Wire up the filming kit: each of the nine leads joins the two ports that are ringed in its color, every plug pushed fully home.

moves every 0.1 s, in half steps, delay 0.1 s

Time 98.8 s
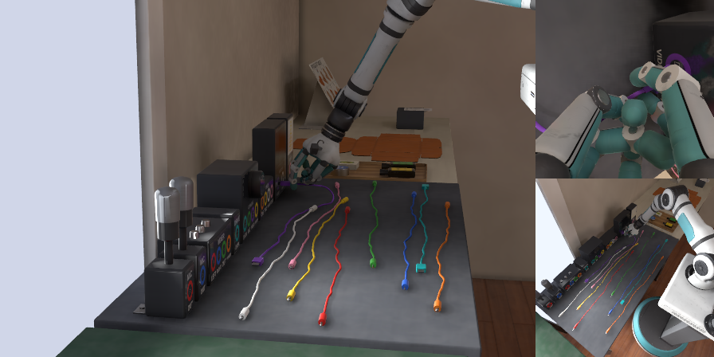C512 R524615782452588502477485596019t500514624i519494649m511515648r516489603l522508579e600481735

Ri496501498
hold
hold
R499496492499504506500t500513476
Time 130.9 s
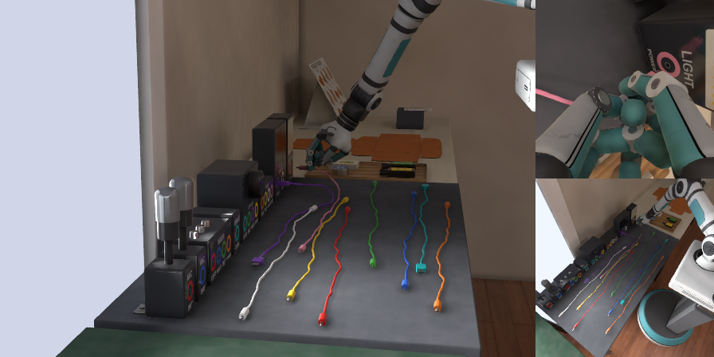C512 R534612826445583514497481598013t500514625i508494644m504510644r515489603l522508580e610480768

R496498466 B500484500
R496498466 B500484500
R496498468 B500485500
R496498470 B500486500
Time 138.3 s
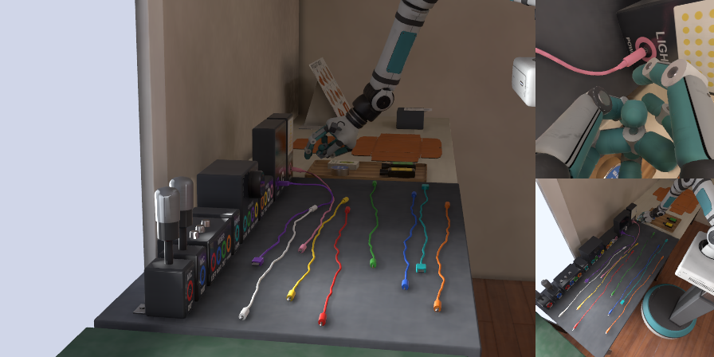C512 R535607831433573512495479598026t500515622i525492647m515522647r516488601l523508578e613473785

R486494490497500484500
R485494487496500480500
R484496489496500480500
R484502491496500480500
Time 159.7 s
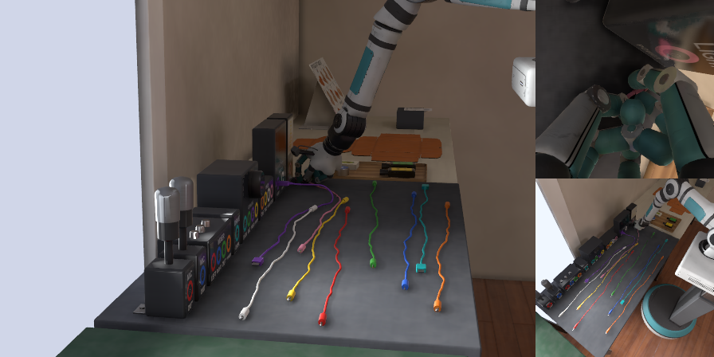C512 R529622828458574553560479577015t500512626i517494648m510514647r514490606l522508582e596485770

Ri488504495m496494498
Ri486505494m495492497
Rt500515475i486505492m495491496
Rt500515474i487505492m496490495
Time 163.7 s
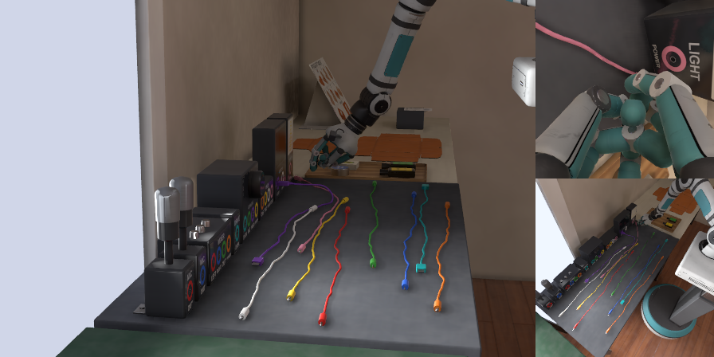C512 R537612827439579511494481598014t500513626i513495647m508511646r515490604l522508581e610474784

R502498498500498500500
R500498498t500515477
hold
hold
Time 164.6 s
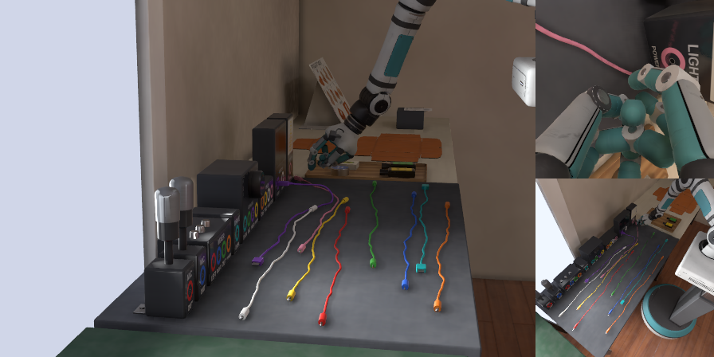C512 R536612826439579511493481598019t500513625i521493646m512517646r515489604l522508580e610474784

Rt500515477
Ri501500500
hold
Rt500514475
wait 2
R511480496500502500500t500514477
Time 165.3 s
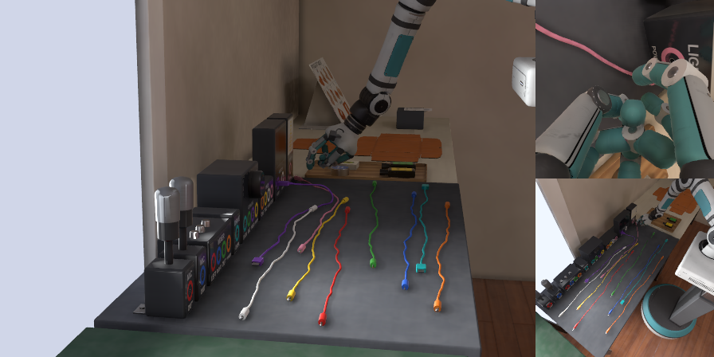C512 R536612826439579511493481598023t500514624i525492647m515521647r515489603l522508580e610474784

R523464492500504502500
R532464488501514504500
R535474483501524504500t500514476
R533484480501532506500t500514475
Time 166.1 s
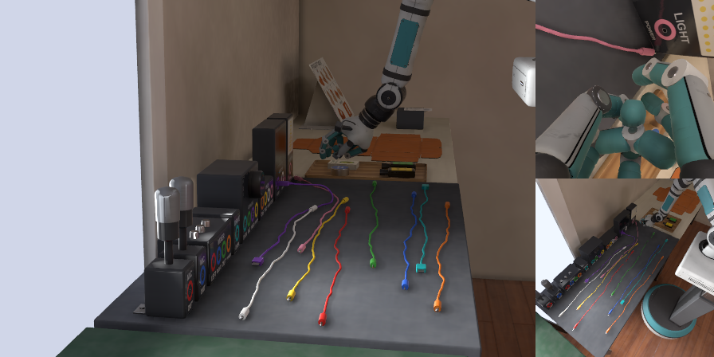C512 R546605821442574534528480594023t500514624i525492647m515521647r515489603l522508580e610463776

R484502493505536505500
R472506493505534505500t500514476
R462506495505534505500t500514475
R459506498505534505500
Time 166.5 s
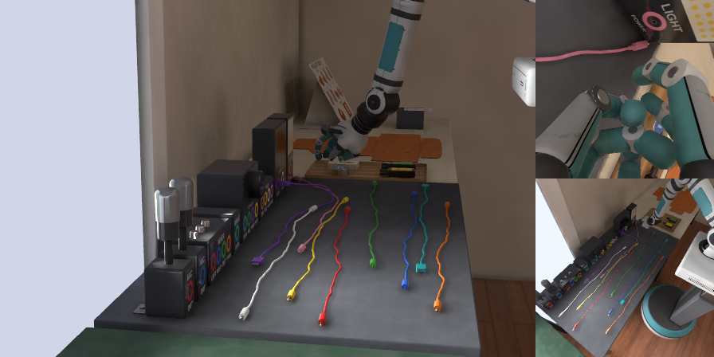C512 R541606820450571550552478583023t500514625i525492647m515521647r515489603l522508580e602466769

R461506497505530503500
R469504498503524504500t500514477
R477502498503518504500
hold
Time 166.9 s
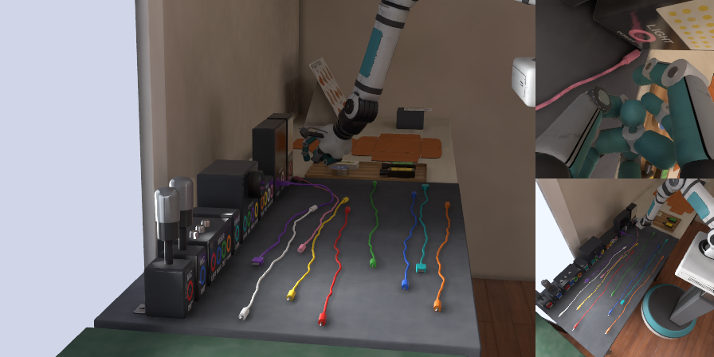C512 R534607820459568560567477571023t500514625i525492647m515521647r515489603l522508579e596471763

Rt500514476
hold
Rt500514475
hold
R500498500t500514477
Rt500486516i502499500m501502500r494499510
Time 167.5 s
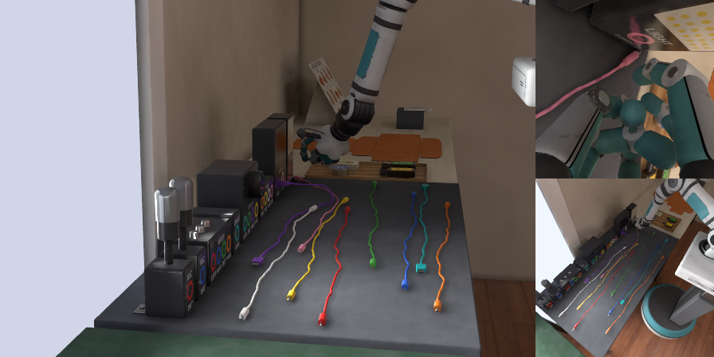C512 R533607820459568561567477570023t500514624i525492647m515521647r515489603l522508579e596472763

Rt500481511r493499511
Rt500481510r494500511
Rt500481507r497501509
Rt500483507r499501508
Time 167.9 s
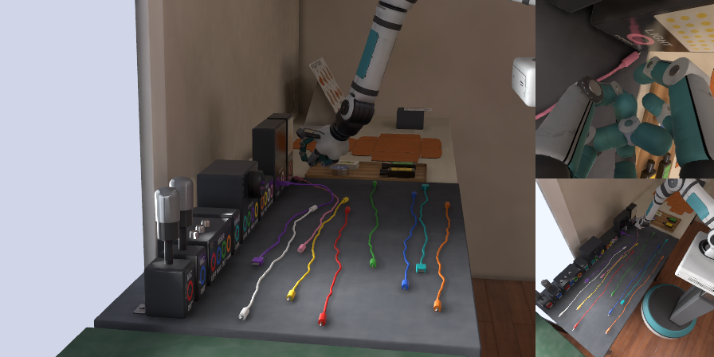C512 R533607820459568561567477570015t500496636i527491647m516523647r508489616l521507589e596472763

Rr499502507
Rr498502507
Rr498503507
Rt500498501r498503507
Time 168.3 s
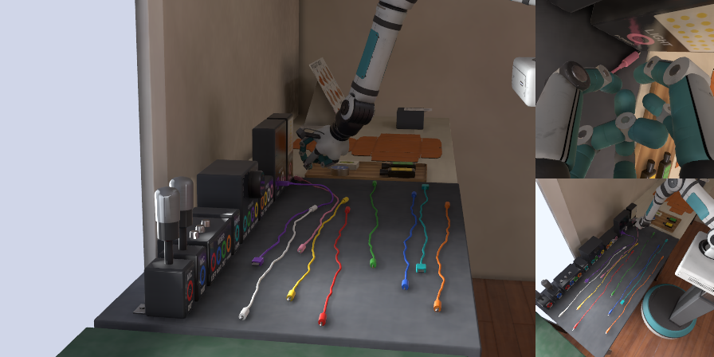C512 R533607820459568561567477570023t500481643i527491647m516523647r507491626l520506592e596472763

hold
Rt500498502
Rt500498502
Rt500498502
Rt500497502
hold
R504500501
hold
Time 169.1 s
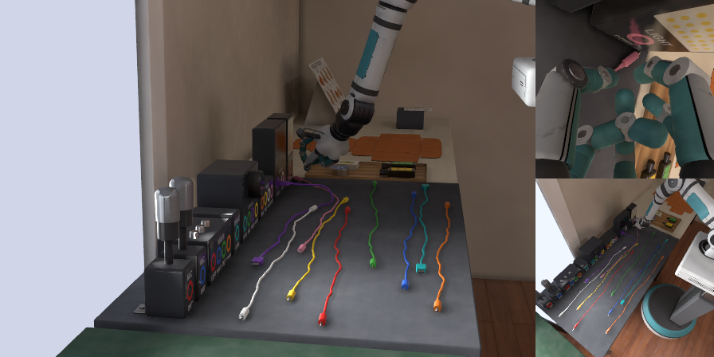C512 R533607820459568561567477570024t500476647i527491647m516523647r505493631l520506593e596472763

R502498502
hold
hold
Rt500510500r504495491
Rt500523493r507490486
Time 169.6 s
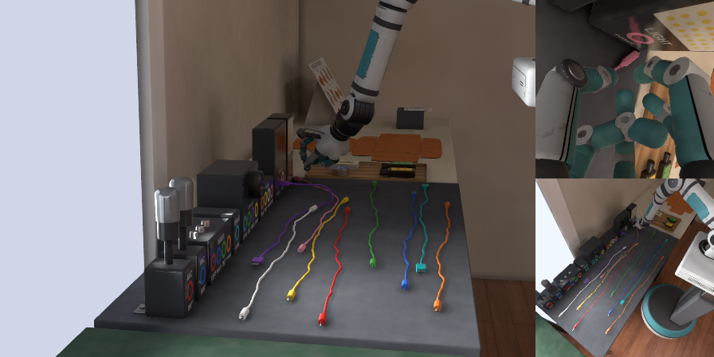C512 R533607821459568561567477570025t500475647i527491647m516523647r505493631l520506593e596472763

Rt500531481r507490485
Rt500533470r504493487
Rt500529469r502495489
Rt500524472r500495490
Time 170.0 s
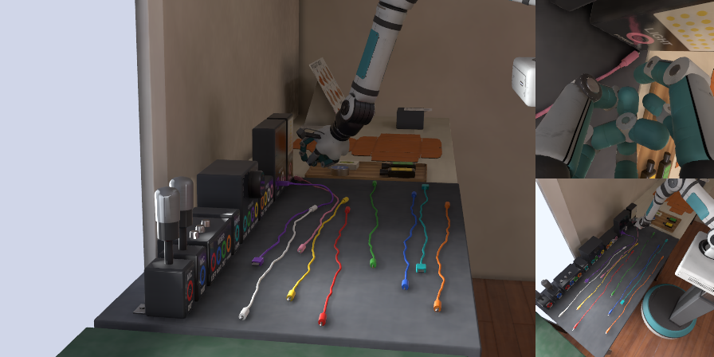C512 R533607821459568561567477570016t500501635i527491647m516523647r513487618l521506590e596472763

Rt500522469r499494489
Rt500520469r499493488
Rr499493488
Rr499493487
Rt500519471r499493487
Rr499493486
Rt500518474r499493486
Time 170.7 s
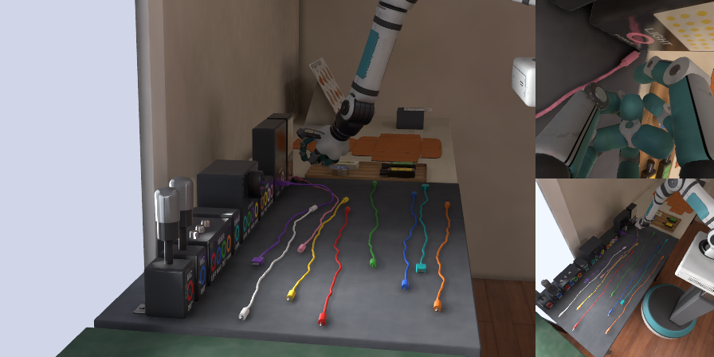C512 R533607821459568561567477570021t500510628i527491647m516523647r514490609l521508585e596472763

R502500500500498500500
R502500500498494500500r498493486
R504500501498488498500
R505500503500484498500t500517473r498493486
R503502504498478498500t500517472r498493486
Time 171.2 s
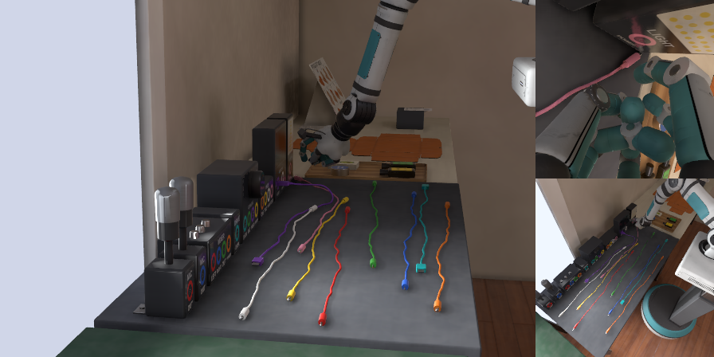C512 R534608821456569558563477575022t500512628i527491647m516523647r514490608l521508584e597471765

R503504504498472498500r498493486
R503506506498468498500t500516475
R505506507498466498500
R503506507498464498500
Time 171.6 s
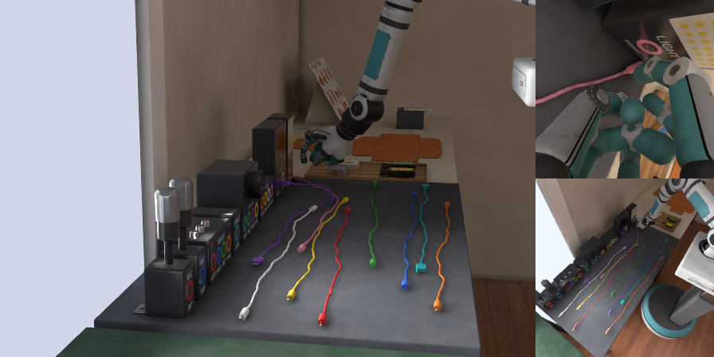C512 R533609821447570548548478585022t500512627i527491647m516523647r514490606l522508582e600471769

R501506506497464496500
R501506506497464496500t500516474
R501504508497464496500t500516473
R501504506497462496500
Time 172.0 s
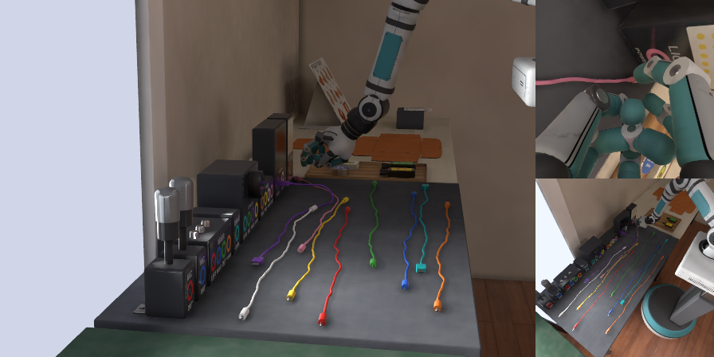C512 R533611823438572530520478595022t500512627i527491647m516523647r514490606l522508582e606473778

R501506506499462496500t500516476
R501506506499464496500
R500504508499464496500
R497506507499464496500t500516475
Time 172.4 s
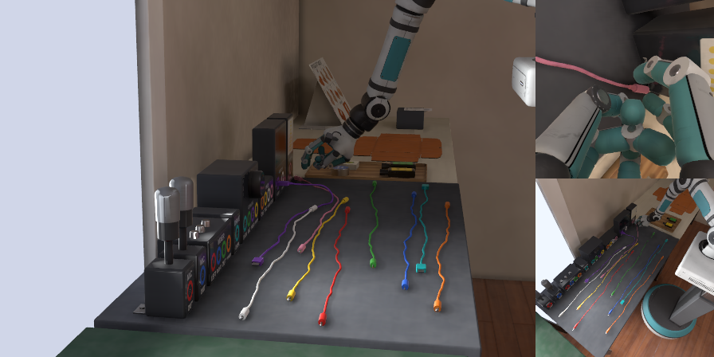C512 R533612824434574514497479598022t500512627i527491647m516523647r514490606l522508582e609475782

R497506507499464496500t500515474
R497506507499464496500t500515473
R497504507500464498500
R497504505502464498500t500515476
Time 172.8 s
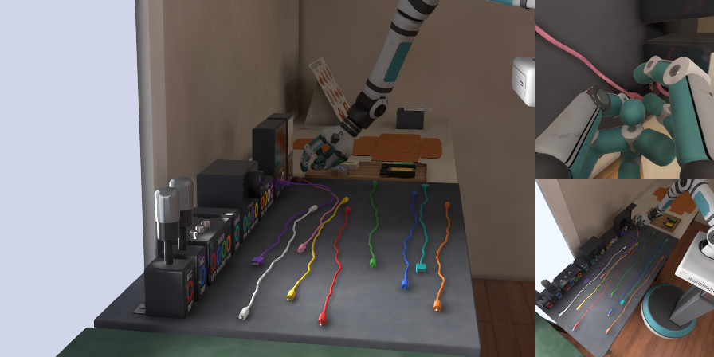C512 R532614825436576494468480592022t500512626i527491647m516523647r514490605l522508582e611483788

R497506507501464496500r498493488
R497508507501464496500
R495510505501468496500t500515475
R496516503502476498500t500515474
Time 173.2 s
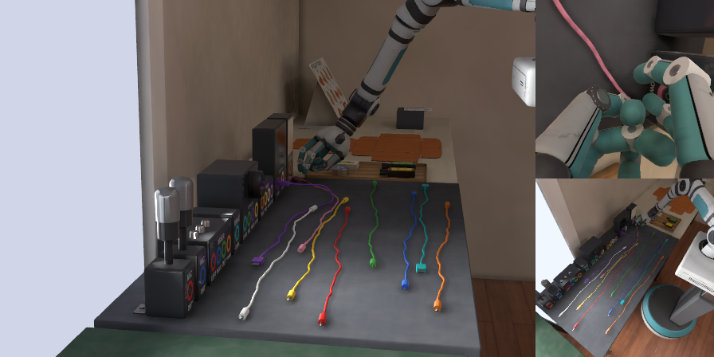C512 R531616827442578478444481580023t500513626i527491647m516523647r514490605l522508581e612491790

R498522500502482500500
R500526500500490500500
R502524500t500516476
R515516505
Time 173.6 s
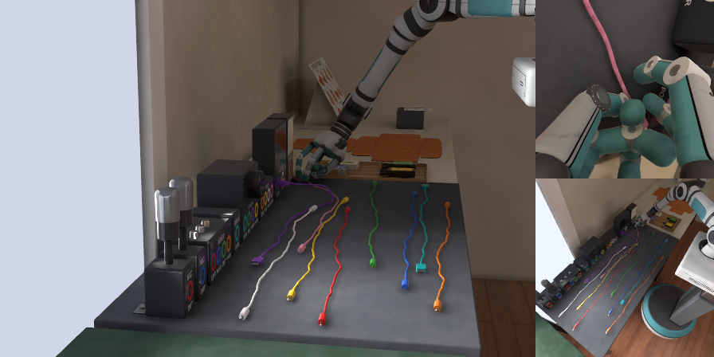C512 R530621827445579472435481574023t500512626i527491647m516523647r514490605l522508581e612498791

R529504513
R536498516t500515475
R533496514t500515474m498500499
R518490507
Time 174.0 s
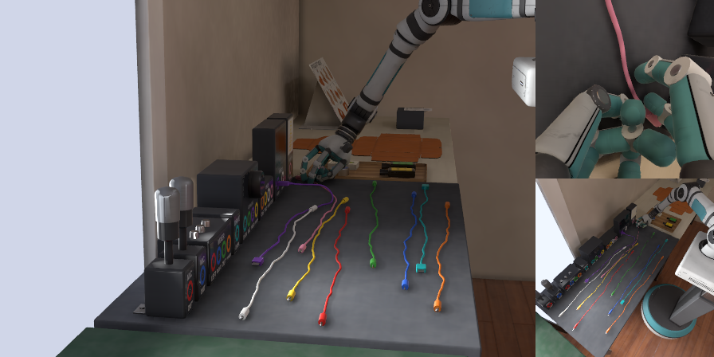C512 R536623830445579472435481574024t500513626i527491647m517523647r514490605l522508581e615499793

R504482499t500515474
R495476495t500515476m501500500
R495478493
R497484494
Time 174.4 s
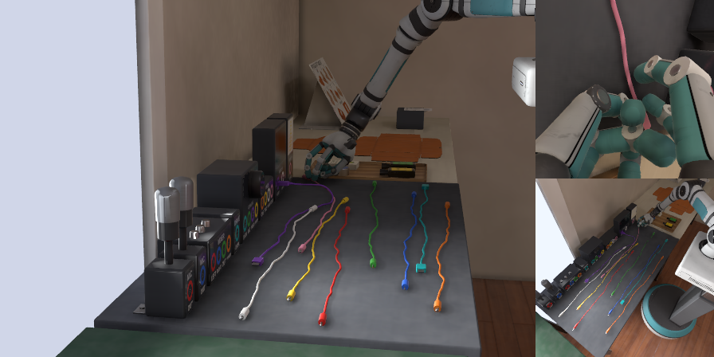C512 R537620830445579472435481574023t500513626i527491647m516523646r514490604l522508581e614495793

R500492498t500515475
Rt500515474
hold
R502494498
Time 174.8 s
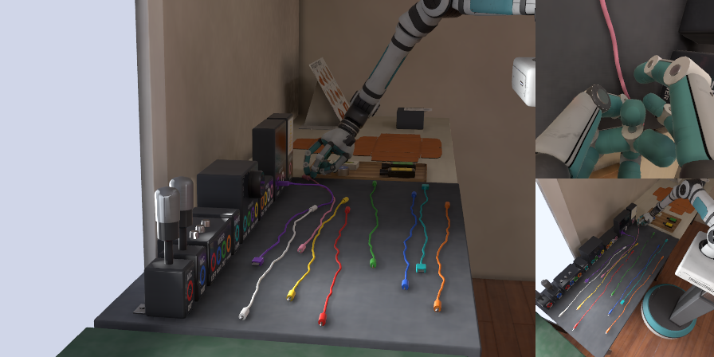C512 R536618830445579472435481574023t500513626i527491647m517523646r514490604l522508581e614495793

R503478495500502500500t500515476
R507460495500508502500
R523456494499518504500
R541464490497528507500t500515475
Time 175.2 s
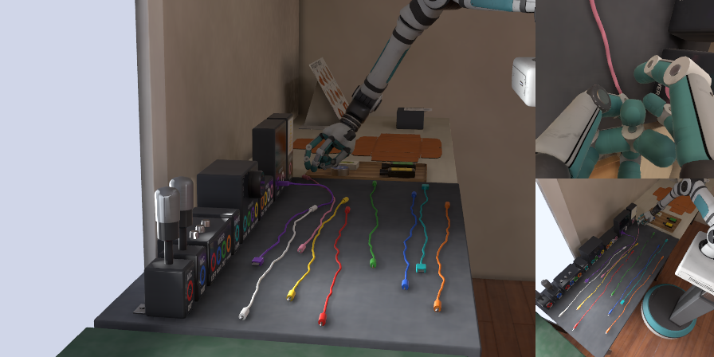C512 R537613830443578474439480577023t500513626i527491647m517523646r515490604l522508581e615489792

R549472491497532507500t500515474
R545478491499534506500
R531482494499536506500
R513488495500536508500t500515476
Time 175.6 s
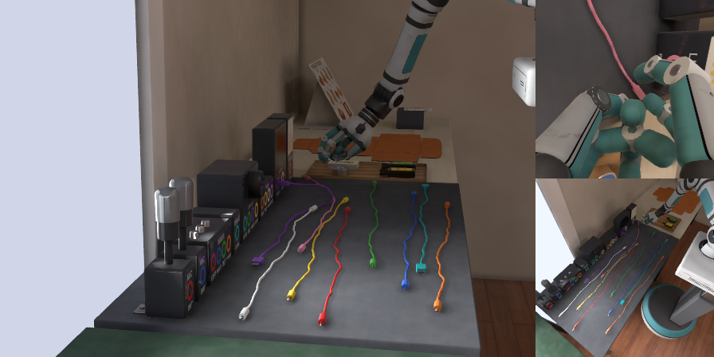C512 R546608828435575489461479589024t500513625i527491647m517523646r515490604l522508581e619476792

R490494500500536508500
R474498505500534508500
R463500507500534508500
R458502506501532506500t500515474
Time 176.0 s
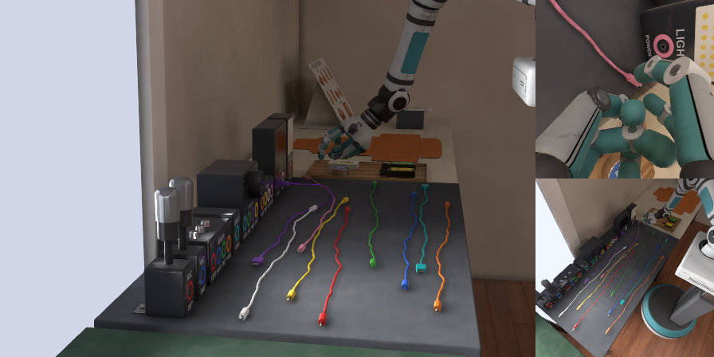C512 R543607830430571506486478597024t500513626i527491647m517523646r515490604l522508581e618472789

R465502507501526506500
R476500504501518504500
R490498502502510502500t500515476
Rt500515477
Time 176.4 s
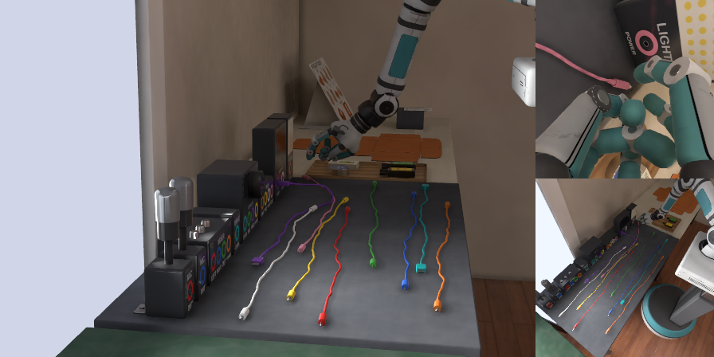C512 R536608831430569518504478597024t500513625i527491647m517523646r515489604l522508580e613474786

hold
R500498498t500515475
R502498498
R509496496500506500500
R519494492500512502500
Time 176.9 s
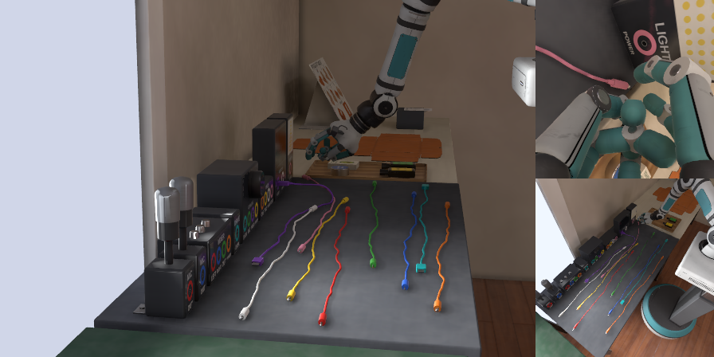C512 R536607831430568520505477597024t500514625i527491647m517523646r515490604l522508580e612474785

R530492488500520502500t500514477
R538492487500526500500
R538490487500530500500
R534492487500532500500t500514476
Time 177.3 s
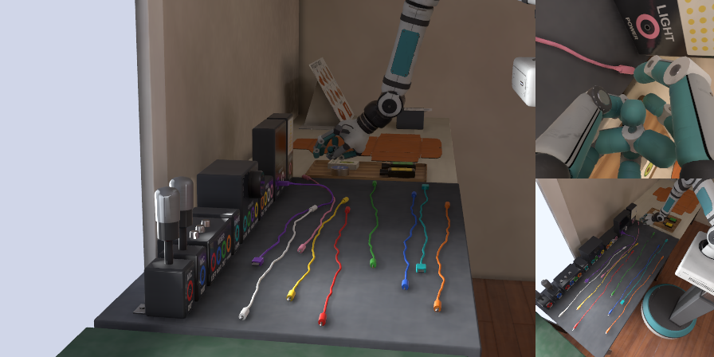C512 R543606830433568531521477595024t500514625i527491647m517523646r515490604l522508580e612470783

R520496490500534500500t500514475
R503498493500534500500
R481500497500534500500
R465502500500534500500t500514477
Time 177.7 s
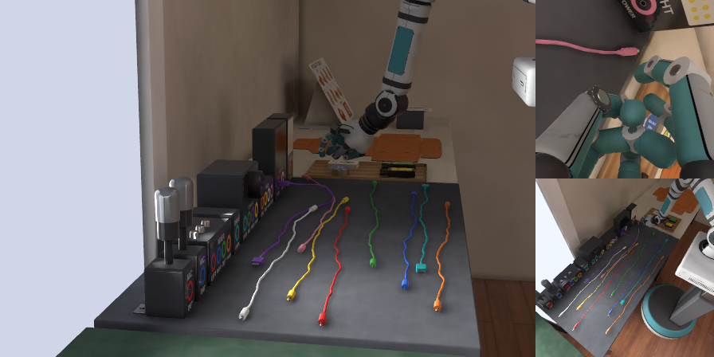C512 R546606828443568546544478587024t500513625i527491647m517523646r515489603l522508580e609467778

R458506502500532500500
R458504504500530500500
R464502503500524500500t500514476
R476502503500516500500t500514475
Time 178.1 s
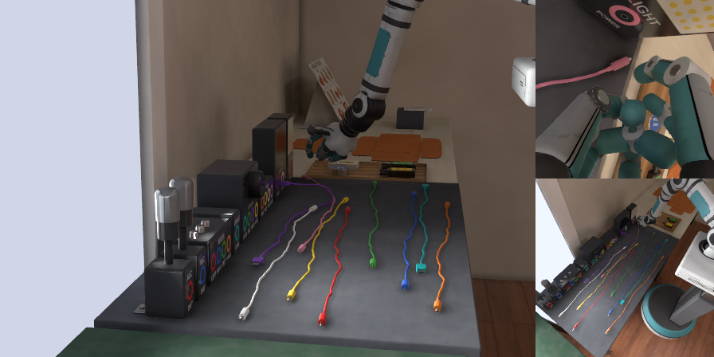C512 R537607829455568557562478575024t500514625i527491647m517523646r515489603l522508580e601471771

R488500502500508500500
hold
Rt500514477
hold
Rt500501501r495497507
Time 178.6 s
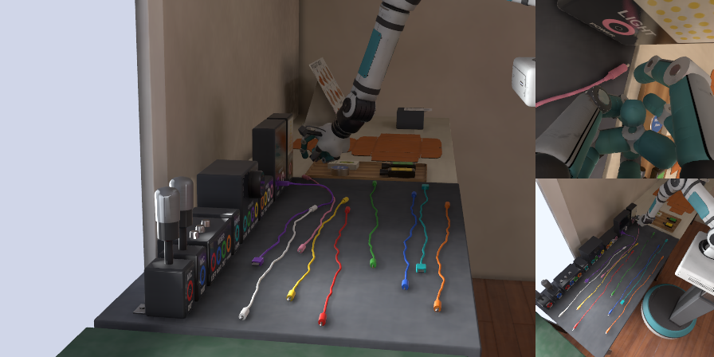C512 R534607830458568560566478572024t500514625i527491647m517523646r515489603l522508580e599473768

Rt500478515r493499511
Rt500480511r493499511
Rt500479510r495501510
Rt500482506r498502508
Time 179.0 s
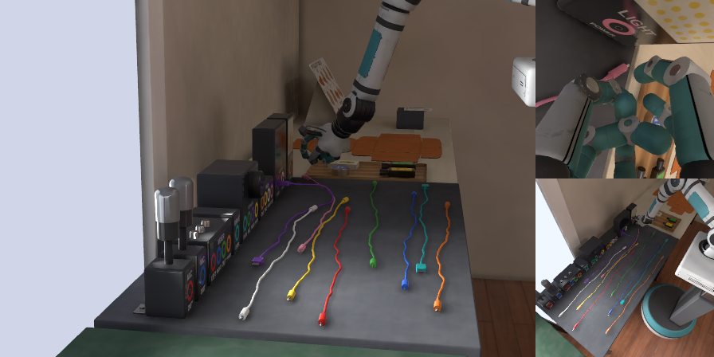C512 R534607830458568560566478572017t500493638i527491647m517523646r508488617l521507590e599473768

Rt500487505r499502507
Rr499502507
Rt500497502r498502507
Rr498503507
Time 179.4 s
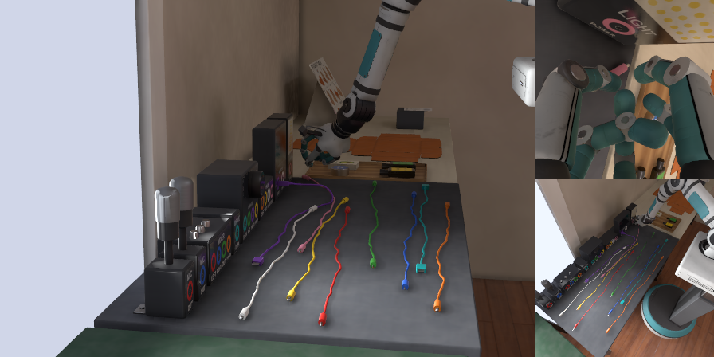C512 R534607830458568560566478572024t500480643i527491647m517523646r506491627l520506593e599473768

Rt500498502
Rt500498502
Rt500497502
hold
Rt500508501r504495490
Rt500524492r507491485
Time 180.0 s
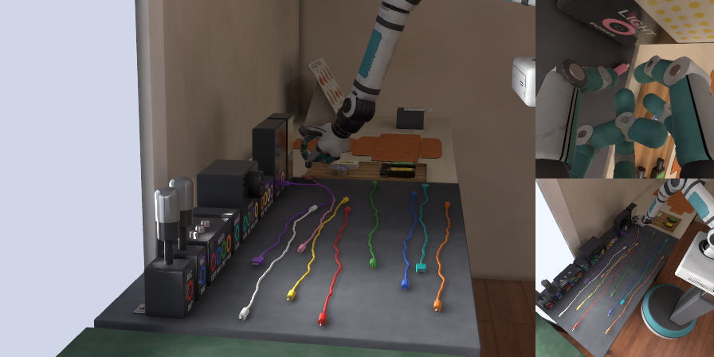C512 R534607830458568560566478572024t500478647i527491647m517523646r506492629l520506593e599473768

Rt500532480r507491484
Rt500533470r505493486
Rt500528469r502494488
Rt500524472r500494488
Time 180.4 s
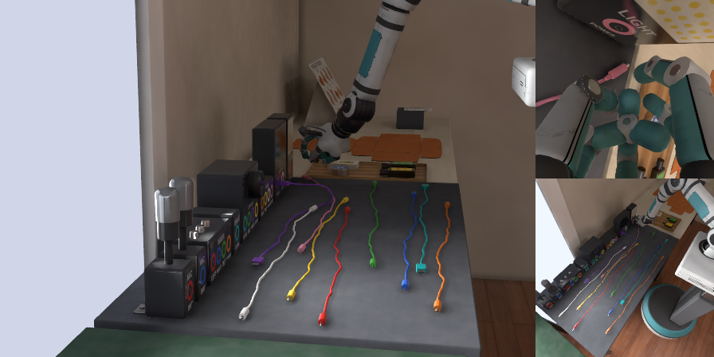C512 R534607830458568560566478572019t500506632i527491647m517523646r514488615l521507588e599473768

Rt500522469r499494488
Rt500520469r499494487
Rt500519472r499493487
Rr499493486
Rt500518472r499493486
Rt500518471r499493486
Rr499493485
R502500500t500517475r499493485
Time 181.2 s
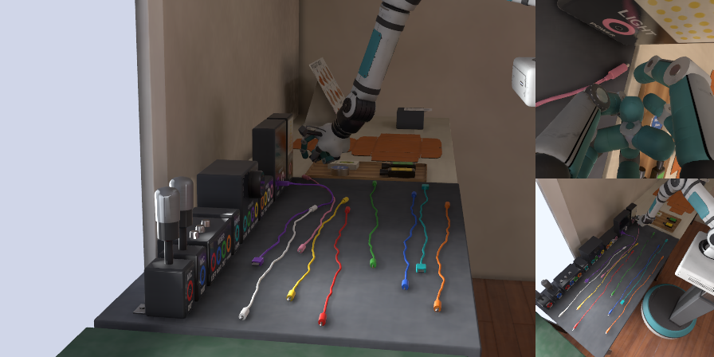C512 R534607830458568560566478572021t500511628i527491647m517523646r514490608l521508584e599473768

R498512509r499493485
R491526518t500517475
R486536525t500517474
R488540525t500516473
